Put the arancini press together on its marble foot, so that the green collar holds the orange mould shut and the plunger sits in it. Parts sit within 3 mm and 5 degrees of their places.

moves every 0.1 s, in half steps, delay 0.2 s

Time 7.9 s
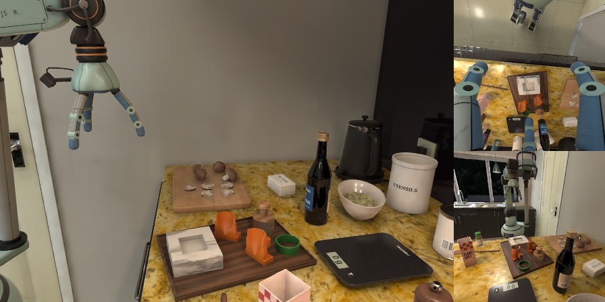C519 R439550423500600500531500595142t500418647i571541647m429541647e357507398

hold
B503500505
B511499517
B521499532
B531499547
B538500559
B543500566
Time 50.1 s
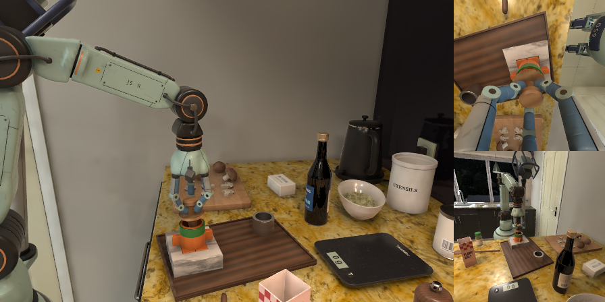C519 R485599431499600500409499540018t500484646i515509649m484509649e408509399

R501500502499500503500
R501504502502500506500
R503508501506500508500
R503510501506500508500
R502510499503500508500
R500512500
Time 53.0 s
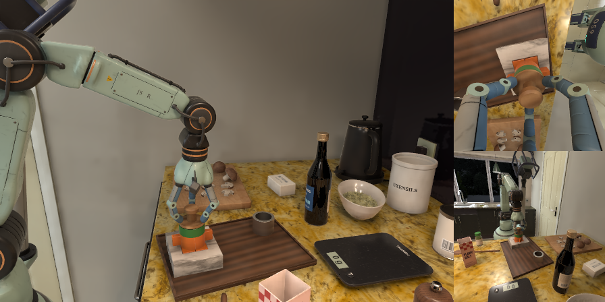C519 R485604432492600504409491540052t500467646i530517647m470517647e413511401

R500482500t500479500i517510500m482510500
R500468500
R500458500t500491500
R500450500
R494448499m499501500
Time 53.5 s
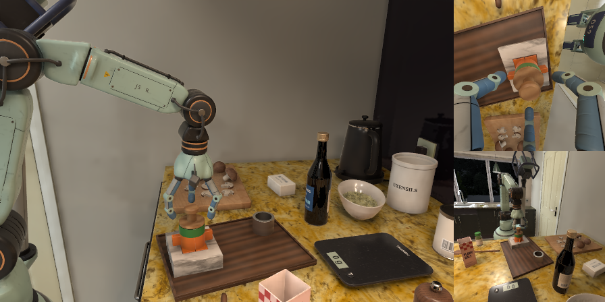C519 R485598432492600504409491540091t500446647i546527647m453527647e411510400

R480450499
R465454497
R453460495
R452468493
R463480495
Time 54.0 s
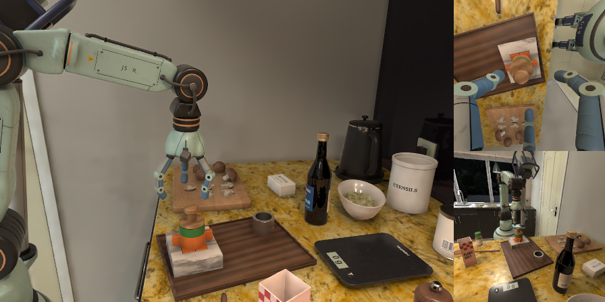C519 R478585431492600504409491540093t500445647i547527647m452527647e402508397

R479488497
R492494498
hold
hold
hold
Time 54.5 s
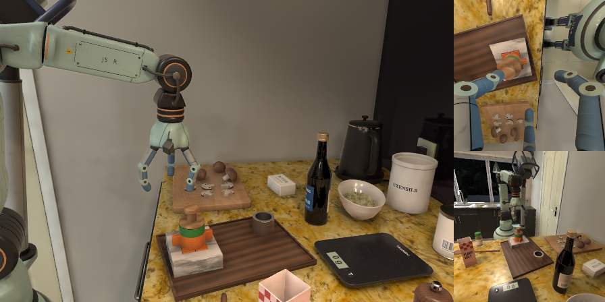C519 R473581430492600504409491540093t500445647i547527647m452527647e397507395

hold
hold
hold
hold
hold
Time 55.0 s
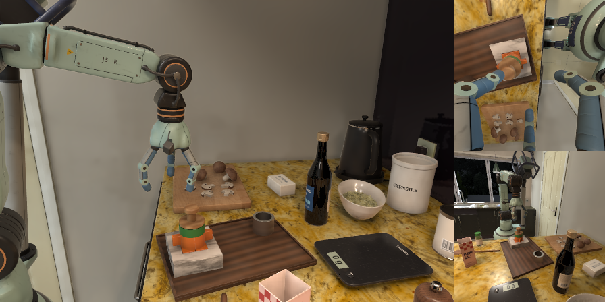C519 R473581430492600504409491540093t500445647i547527647m452527647e397507395

hold
hold
hold
hold
hold
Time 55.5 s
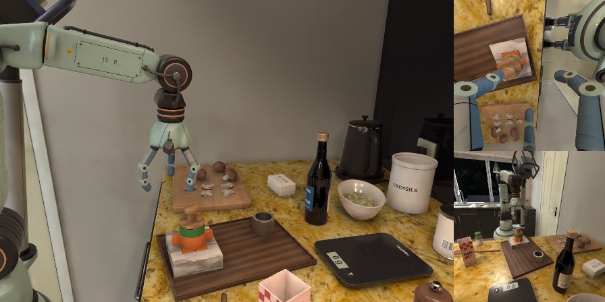C519 R473581430492600504409491540093t500445647i547527647m452527647e397507395

done
